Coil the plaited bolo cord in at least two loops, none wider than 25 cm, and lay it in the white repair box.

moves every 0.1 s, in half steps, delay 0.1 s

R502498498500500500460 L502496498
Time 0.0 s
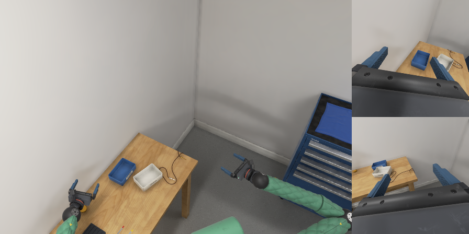C548 R570870499430516569569493572110e722899422 L373870466513521597598512485110e370843288

R495500503500500500460
R482504514498498498460
R466512527497496495460
R450518541495496495470 L502498498
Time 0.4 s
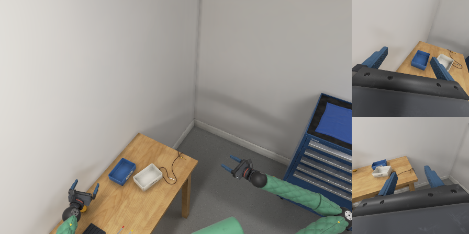C548 R567871502429518568568493573070e720900425 L373870466513521597598511485110e370843288

R436524550493496493500
R428528554489494490500 L501496496
R425530558488492488500
R427532556488490488500
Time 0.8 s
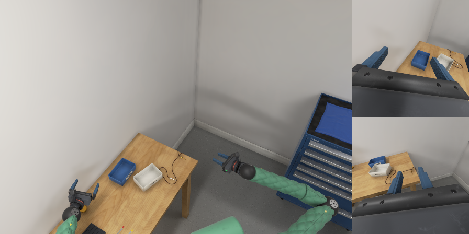C548 R552877513428527564565494576040e708904443 L373870466513521597598511485110e371843288

R427534556488490488500 L505494497
R427538556488492486500
R429542557488492486500
R430544555488490488500
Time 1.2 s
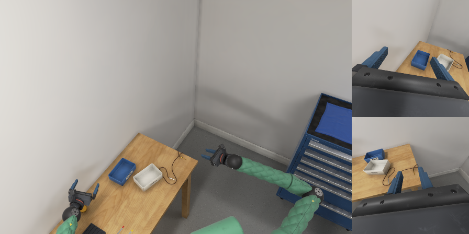C548 R538884525426538556559495580040e693904460 L373870466513521597598511485110e371843287

R432546553490492488500e425508558
R434550551490492488500e422514553 L503496496
R436558550489492490500e427512546
R441562546491494491500e430514540
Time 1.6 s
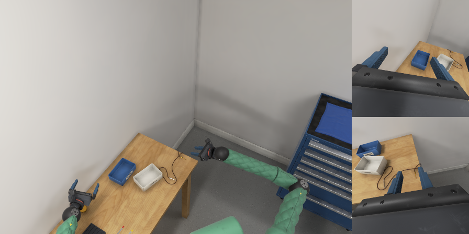C548 R521897539427550546552498585040e677905473 L373870466513521597598511485110e371843287

R443570542493496491500e434518535
R450574539495496495500e438528527
R459576531496498497500
R471576522498500498500 L502496498
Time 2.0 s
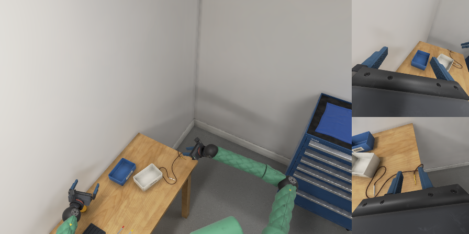C548 R508913548428556540549500587040e664908480 L373870466513521597598511485110e371843287

R480562513
R489548507500500500500
R496526501
hold
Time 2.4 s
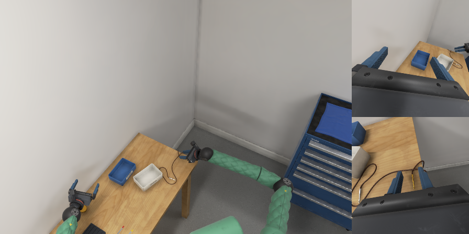C548 R504925551429557540549500587040e658915481 L373870466513521597598511485110e371843287

R502500498
hold
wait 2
R502496498
R505494497
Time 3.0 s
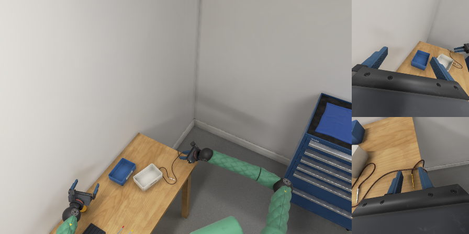C548 R504927551428557540549500587040e658916481 L373870466513521597598511485110e371843287

R505492497
hold
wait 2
R502500498500500500488
R503504496
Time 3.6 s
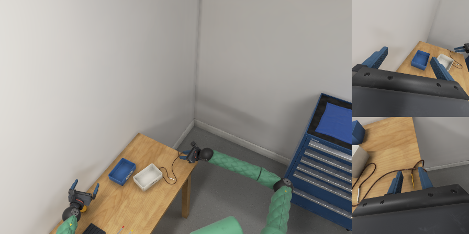C548 R504926551429557540549500587040e658915481 L373870466513521597598511485110e371843287

R505508497
R505508497
R505508497
R505508497
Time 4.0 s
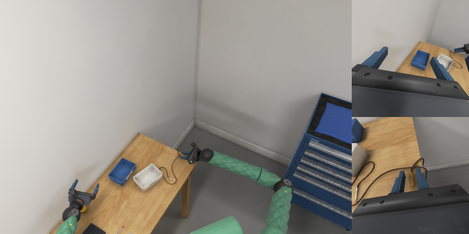C548 R505928551429557540549500587028e659916480 L373870466513521597598511485110e371843287

R506508499
R506508499
R504508499
R502508498
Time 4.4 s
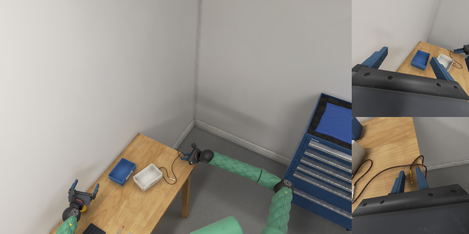C548 R506931551429557540549500587028e660917479 L373870466513521597598511485110e371843287

R500508498
R500508498
R502496498
hold
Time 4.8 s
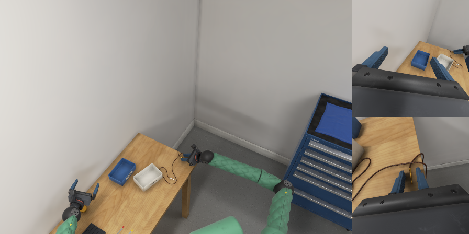C548 R506933550428557540549500587028e660919479 L373870466513521597598511485110e371843287

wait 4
R502496498500500500472
hold
hold
hold
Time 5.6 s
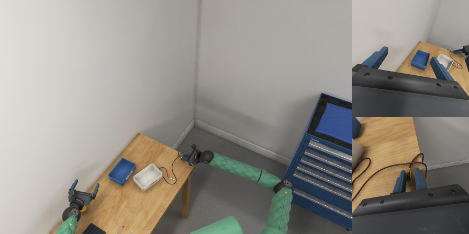C548 R506932551429557540549500587011e660918479 L373870466513521597598511485110e371843287

hold
hold
R500496498
R500488498e493494503 L502488498e492492511
R502474498e494480501 L502474498e492478511
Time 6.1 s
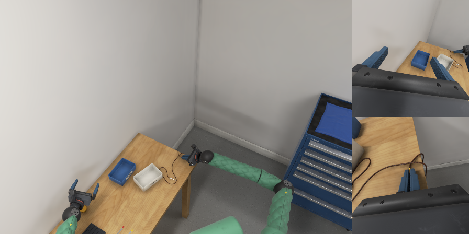C548 R506932551429558540549500587003e660918479 L373870466513521597598511485110e371843287

R502460498e496466501 L503460496e493464509
R502452498e493456503 L503450496e495454509
R502442498e493452505 L502440498e496448512
R502448498e493456503 L502448498e494454511
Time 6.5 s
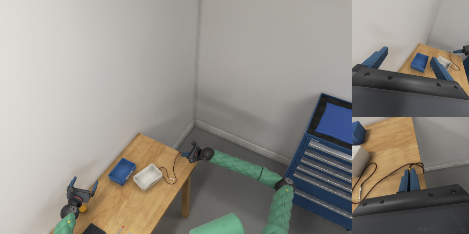C548 R506923551429557540549500587003e660911479 L373861466513521597598511485110e371835287

R500450498e493458503 L502452498e494456511
R500458498e494462501 L502456498e492460511
R502456498e494460501 L503454496e493458509
R502454498e496458501 L503454496e493458509
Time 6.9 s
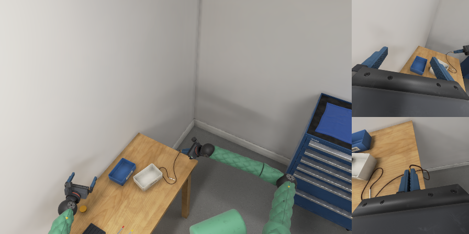C548 R506914551429558540549500587003e660902479 L373852466513521597598511485110e371826287

R503452496e493456503 L503454496e492456511
R503454496e493458503 L502454498e492456511
R502454498e493460503 L502454498e492458511
R502462498e494464501 L502462498e490464511
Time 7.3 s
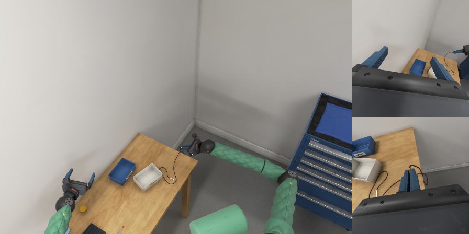C548 R506904550429557540549500587003e660892479 L373842466513521597598511485110e371816287

R502476498e494474501 L502474498e490474511
Le490488511
R500496498
hold
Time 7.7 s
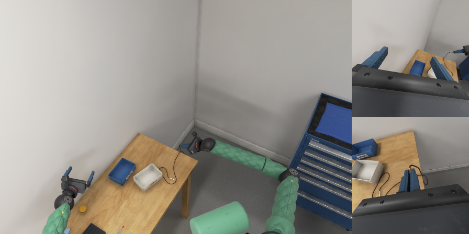C548 R506901550429558540549500587003e660886479 L373838466513521597598511485110e371811287

hold
L503494496
hold
R502494498
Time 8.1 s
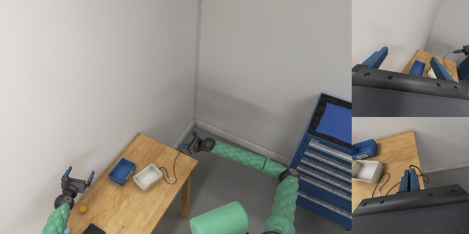C548 R506900551429558540549500587003e660886479 L373838466513521597598511485110e371811287

R502484498495502503500
R502468498491508507500
R504442501482516510500
R504416501474522514500
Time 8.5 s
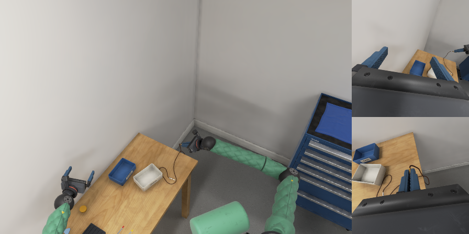C548 R506896551428557540552506585003e660885479 L373838466513521597598511485110e371811287

R502388498465530521500
R501370494456536524500
R499364492454540526500
R498360488454542526500
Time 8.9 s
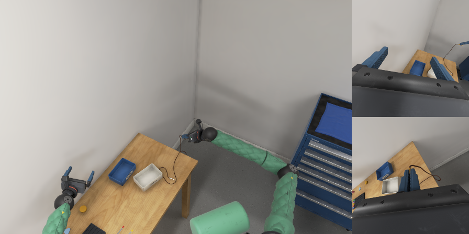C548 R506872551429557541567538564003e657880482 L373838466513521597598511485110e371811287

R495364481456542526500
R491364477456544528500
R490364472457544530500
R486360468455546532500
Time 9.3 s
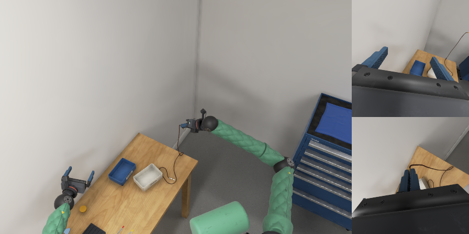C548 R504846547431557544571564529003e650870488 L373838466513521597598511485110e371811287

R485362464457546532500
R483362461459544535500
R482366459460542537500
R480360457458544538500
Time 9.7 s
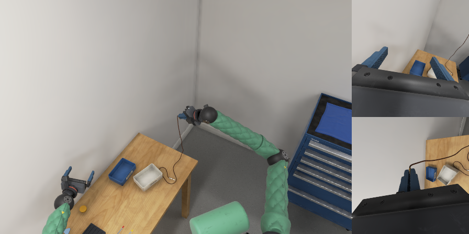C548 R500814539432555549551583478003e640858493 L373838466513521597598511485110e371811287

R480362455460544541500
R480366455462542539500
R478364454460540541500
R476362454460540541500
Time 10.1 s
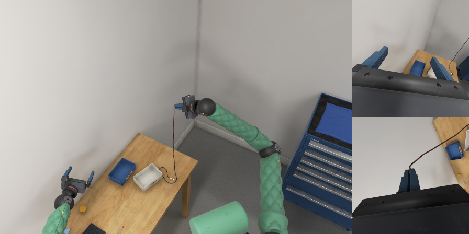C548 R495785530433551555514580442003e626844497 L373838466513521597598511485110e371810287

R476362454462540543500
R478364454464538543500
R480366457464536543500
R482364459462534543500
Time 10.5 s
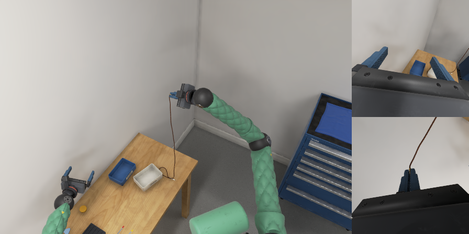C548 R489755521434546560471557423003e610826497 L373838466513521597598511485110e371810287

R481362461461532545500
R483358463463532547500
R484362467463530545500
R486360472463528545500
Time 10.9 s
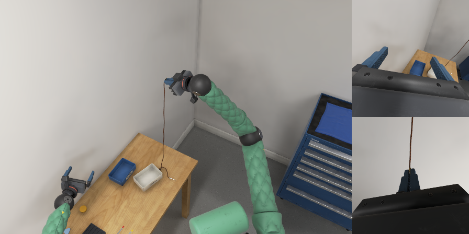C548 R485726513434542562439519423003e594807493 L373838466513521597598511485110e371810287

R487356478463528547500
R490360482463526547500
R490360486461526549500
R487366490461526547500
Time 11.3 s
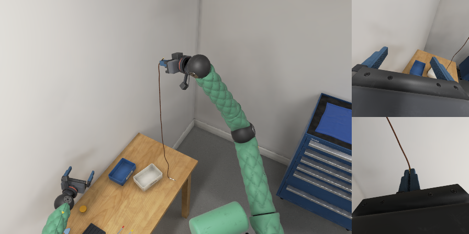C548 R481696509433538563426474438003e580787484 L373838466513521597598511485110e371810287

R483386492461524547500
R483408492461524547500
R482440495459524545500
R482466497460524543500
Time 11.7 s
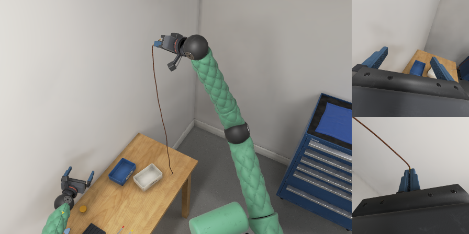C548 R477674508432535564433434465003e568770470 L373838466513521597598511485110e371810287

R484482500459524545500e484484484
R482490497457522544500e490488486
R487492494456522542500e480492485
R483492492456522542500e482488483
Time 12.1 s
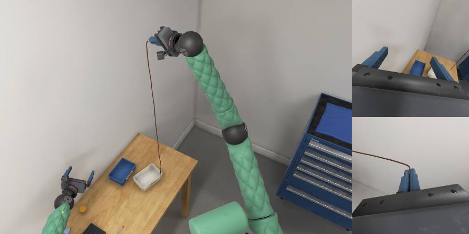C548 R472671508432534565456410501003e565765466 L373838466513521597598512485110e371810287

R481490493458522542500e484488486
R484490496458522542500
R484494498456522542500e476492484
R486494498456522542500e486488484
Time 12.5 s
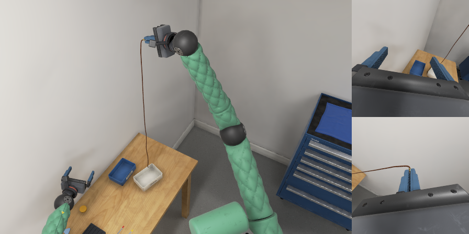C548 R467670508432534565488408536003e562763463 L373838466513521597598511485110e371810287

R488492498458522542500e480490483
R486492498458522542500
R484494496463518535500
R486494496469516530500
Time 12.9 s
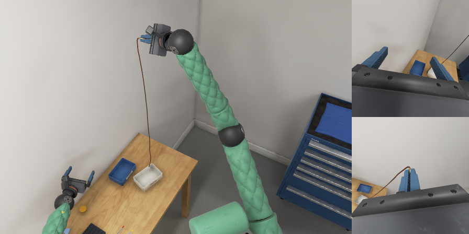C548 R463669508432534565523426563003e559761460 L373838466513521597598512485110e371810287

R493494495481512522500
R498496498488506512500
hold
hold
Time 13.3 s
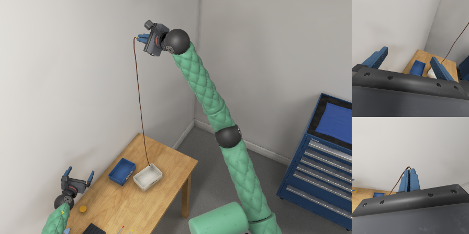C548 R461668508432534565537439570003e556761459 L373838466513521597598511485110e371810287

hold
hold
hold
hold
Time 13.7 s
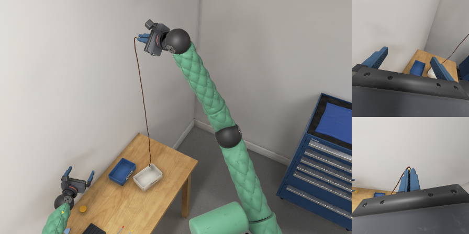C548 R461668508432534565537439570003e556761458 L373838466513521597598511485110e371810287

R505498495
R505498493
hold
hold
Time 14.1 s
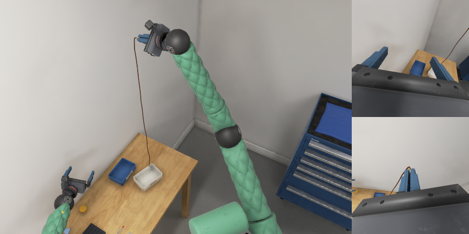C548 R461669508432534565537439570003e556761459 L373838466513521597598511485110e371810287

hold
hold
hold
hold
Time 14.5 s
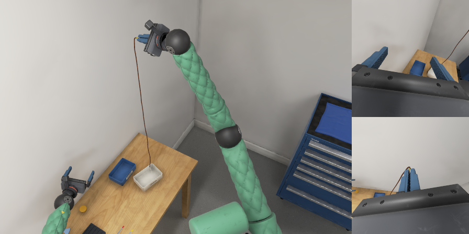C548 R461669508432534565537439570003e556761459 L373838466513521597598511485110e371810287

hold
hold
hold
hold
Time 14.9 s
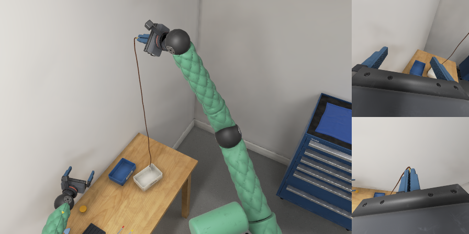C548 R461669508432534565537439570003e556761459 L373838466513521597598511485110e371810287

hold
hold
hold
hold
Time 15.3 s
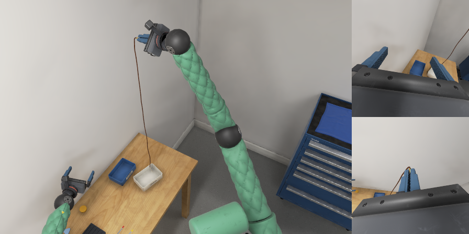C548 R461669508432534565537439570003e556761459 L373838466513521597598511485110e371810287

hold
hold
hold
hold
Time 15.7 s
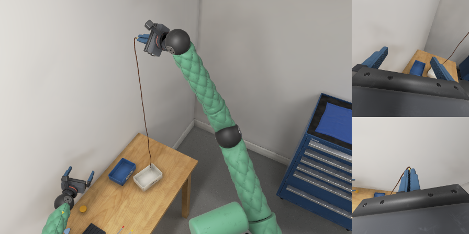C548 R461669508432534565537439570003e556761459 L373838466513521597598511485110e371810287

hold
hold
hold
hold
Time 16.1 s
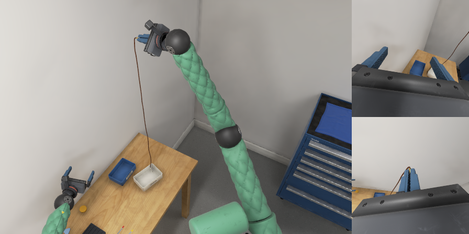C548 R461669508432534565537439570003e556761459 L373838466513521597598511485110e371810287

hold
hold
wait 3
R505498497
R505500497
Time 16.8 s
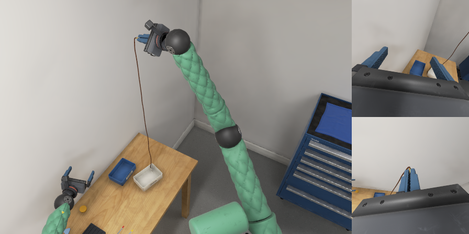C548 R461669508432534565537439570003e556761459 L373838466513521597598511485110e371810287

R506508501
R506516503
R505526509
R501532510
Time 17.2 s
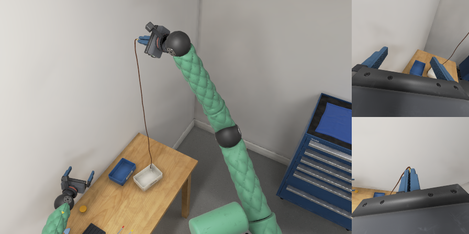C548 R461672509432534565537439570003e556764461 L373838466513521597598511485110e371810287

R495534509
R489538507
R486538502
R482538497500500498500
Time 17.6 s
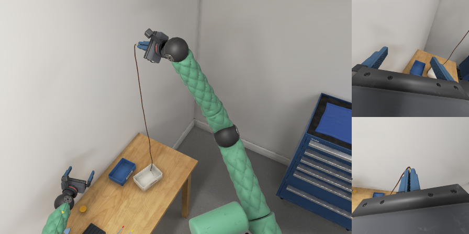C548 R460679511432534565537439570003e556771467 L373838466513521597598511485110e371810287

R477536493501498496500e484526510
R476536486503498494500
R476538482505496493500
R478536481507496491500
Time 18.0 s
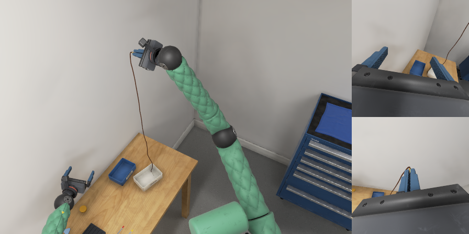C548 R453689510432535565534437570003e554777470 L373838466513521597598511485110e371810287

R479536477510494487500
R480536473510492483500e499512506
R480536471513490482500e515500506
R486534468515490482500e511504508
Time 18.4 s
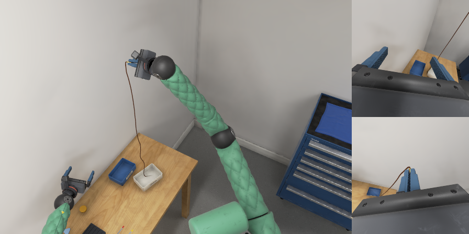C548 R448697506433537564524428566003e554782473 L373838466513521597598511485110e371810287

R489536462515490482500
R491536462515490480500
R495536463517488480500
R505536462517488480500
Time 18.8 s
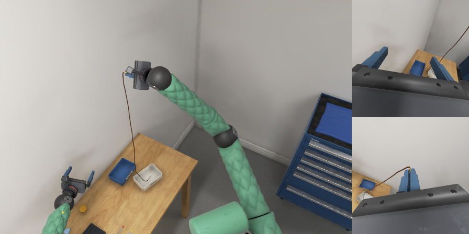C548 R445706498434539564508419558003e556784475 L373838466513521597598511485110e371810287

R517534466515488480500e529504512
R527534469515488478500e547494513
R540534477515488478500e546504517
R546536486515488480500e540518520
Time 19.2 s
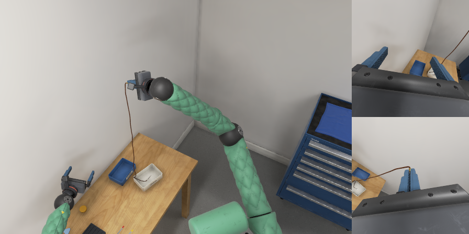C548 R448714492434541563490412547003e564785479 L373838466513521597598511484110e371809287

R548538501515488480500e539526524
R551536513515488480500e541530524
R553536524515488480500e543532524
R552536530515488482500e545532523
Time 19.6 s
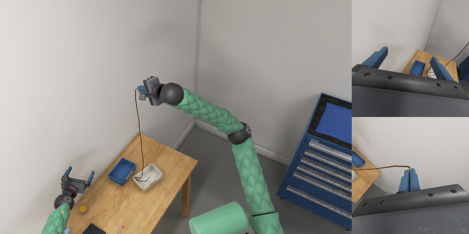C548 R458723493435543562473410534003e575789484 L373838466513521597598511485110e371810287

R549534537515488482500e541534522
R542534542513488482500e536534519
R531536549513488482500
R521536549515488482500
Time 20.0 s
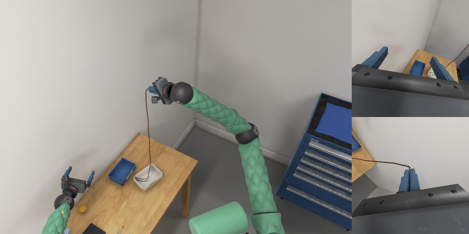C548 R468731503436546561458412522003e586796489 L373838466513521597598512485110e371810287

R511538550515488482500
R503534547514490484500
R494534542512490484500
R484536538515488482500
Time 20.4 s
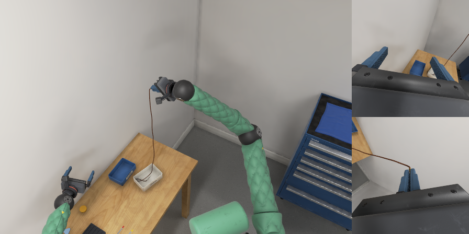C548 R469740514437548561445417508003e592802491 L373838466513521597598511485110e371810287

R475536533515488482500
R468536524514488484500
R458534514514486484500
R451536505512486484500e468504497
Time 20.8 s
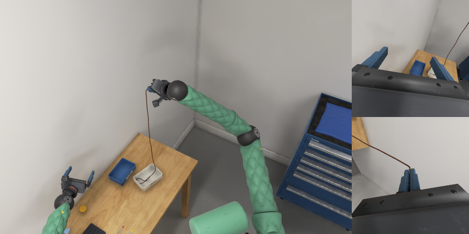C548 R463748521437550560434425494003e590805492 L373838466513521597598511485110e371810287

R446536494512488484500
R446534484514488484500
R445534472514486484500
R445538462515486482500
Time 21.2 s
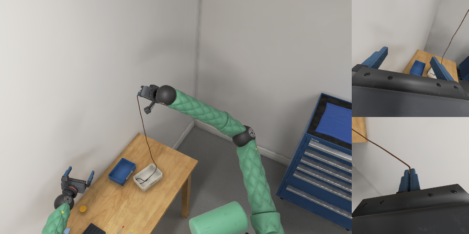C548 R450757520438552559427435480003e584806492 L373838466513521597598511485110e371810287

R450536454515486482500
R457536445513486482500
R468534441512486484500e475496494
R476536440514486484500
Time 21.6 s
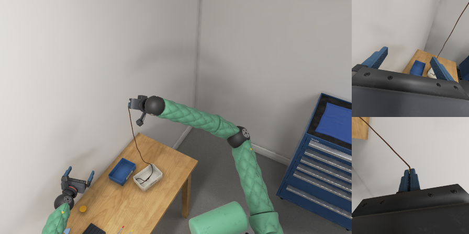C548 R439766510439554558421448466003e577805490 L373838466513521597598511485110e371810287

R488536440515484482500
R500536443515482480500
R510536447517482480500
R519538450517482480500
